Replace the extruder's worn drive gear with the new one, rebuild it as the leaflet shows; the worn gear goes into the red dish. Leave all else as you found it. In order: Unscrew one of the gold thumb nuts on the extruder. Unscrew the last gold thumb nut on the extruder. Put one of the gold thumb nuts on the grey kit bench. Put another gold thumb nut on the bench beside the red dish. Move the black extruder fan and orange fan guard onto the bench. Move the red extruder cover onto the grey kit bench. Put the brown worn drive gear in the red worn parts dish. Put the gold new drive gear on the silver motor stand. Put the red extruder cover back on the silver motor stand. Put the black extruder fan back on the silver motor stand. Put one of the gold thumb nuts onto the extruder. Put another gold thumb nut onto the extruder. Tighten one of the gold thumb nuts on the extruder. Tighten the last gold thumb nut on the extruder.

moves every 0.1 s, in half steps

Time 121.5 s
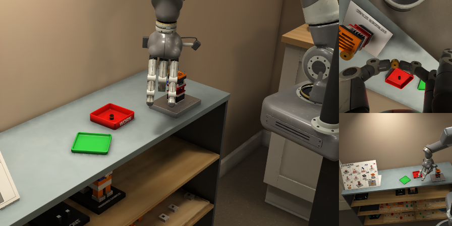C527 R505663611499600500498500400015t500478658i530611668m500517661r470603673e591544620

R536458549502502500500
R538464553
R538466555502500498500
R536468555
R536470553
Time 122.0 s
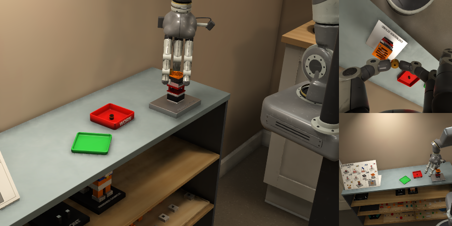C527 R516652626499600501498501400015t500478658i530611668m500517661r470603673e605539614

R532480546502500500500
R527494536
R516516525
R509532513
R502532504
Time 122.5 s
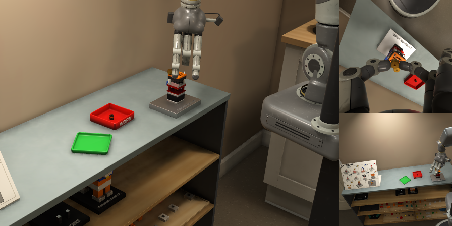C527 R522653635499600502498501400015t500478658i530611668m500517661r470603673e608539612

R500520500
R500510500
hold
hold
hold
R500506500
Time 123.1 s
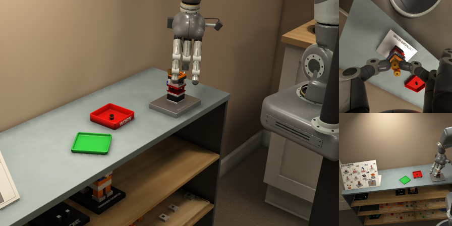C527 R522656635499600502498502400015t500478658i530611668m500517661r470603673e607539613

R500514500
R500514500
R500512500
R500510500
R500510500
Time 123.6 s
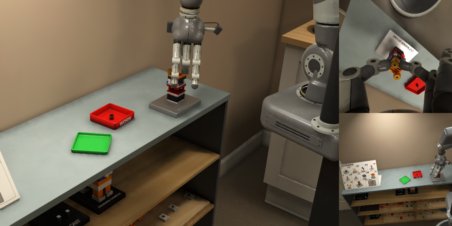C527 R522660635499600502498502400015t500478658i530611668m500517661r470603673e605540615

R500508500
R500506500
R500504500
hold
hold
R500500500t500502499i500501499
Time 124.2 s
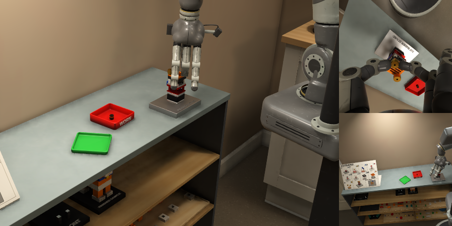C527 R522661635499600502498502400015t500478658i530611668m500517660r470603673e605540616

Rt500501500m500499500
Rt500499500i500501500m500501500
Rt500498500m500502500
Rt500496500m500503500
Rt500495500i500501499m500504500
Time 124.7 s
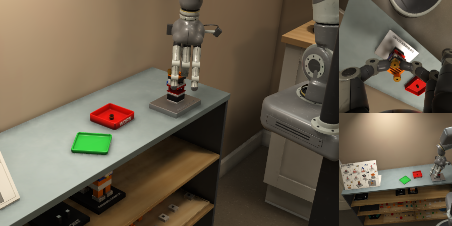C527 R522661635499600502498502400019t500476658i530610669m500519661r470603673e605540616

Ri500507495m500506500r500511493
Rt500499500i500510492r500516489
Ri500511491r500516489
Ri500508493m500501499r500512491
Rm500500499r500507494
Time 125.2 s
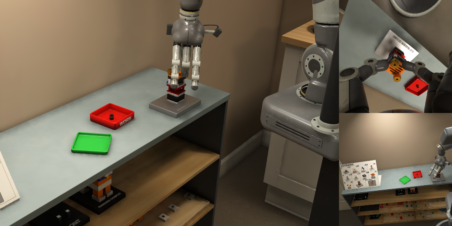C527 R522661635499600502498502400027t500474658i530621660m500525661r470620661e604540616

Ri500503498
R500498500r500502498
R500496500
R500494500
R500490500
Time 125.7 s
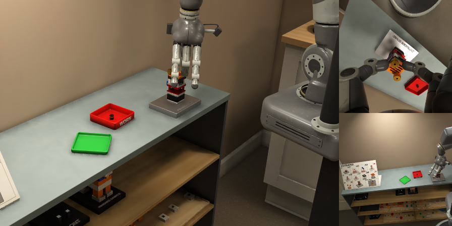C527 R522660635499600502498502400027t500474658i530625657m500524660r470624657e605540616

R502484500
R502478500
R500474500502498500500t500496500m500504500
R500476498504498500500t500488502m500513504
R500482496506500500500t500485509m500520516
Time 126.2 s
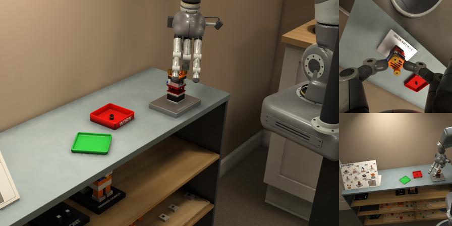C527 R522655635499600503499503400035t500470658i530624657m500529661r470624657e607539612

R500490494510500499500t500476517m500524517
R500498494512498499500t500478515m500516511
R499504492514498499500m500511504
R501506490516498499500
R501508488518498501500
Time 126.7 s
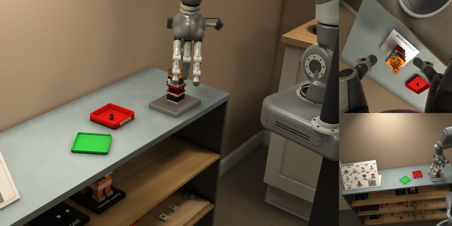C527 R522654633499599515500515401089t500442677i530624657m500554678r470624657e608538609

R501508490520498500500t500500499
R499506490520496500500
R501508488520496500500
R501508488520498500500
R501508488520498500500
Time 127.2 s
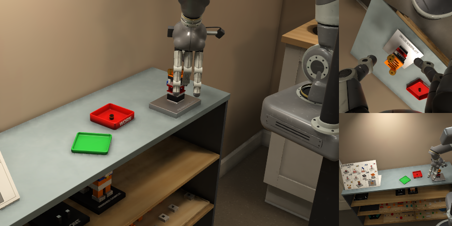C527 R522656630498594534502534406089t500442676i530624657m500555678r470624657e607539608

R501510490520498498500
R501508490520498498500
R501508490518498501500
R501508492516498501500
R501506492514496501500
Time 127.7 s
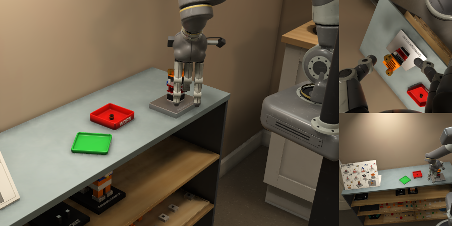C527 R522658628497586550504550414089t500442676i530624657m500555678r470624657e602540609

R501506492512498501500
R500504494510498501500
R500504496508498499500
R502504496508500499500
R502502496506500500500
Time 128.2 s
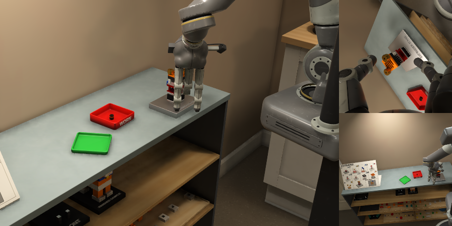C527 R522660627496581558505558419089t500442676i530624657m500555678r470624657e598541610

R500502498504498500500
hold
R500500500502500500500
hold
hold
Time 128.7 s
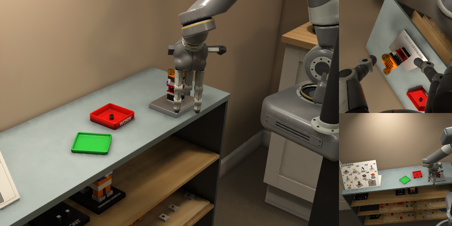C527 R522660626496580560506560421089t500442676i530624657m500555678r470624657e596541610

hold
R502510500
R502518500
R500520500
R502518500
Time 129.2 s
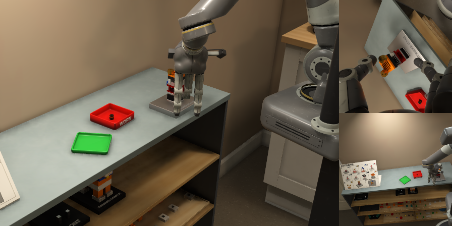C527 R522663626496580560506560421089t500442676i530624657m500555678r470624657e594542611

R513514493
R525510486
R522506474
R507502467498500500500t500504500
R488502469t500506500
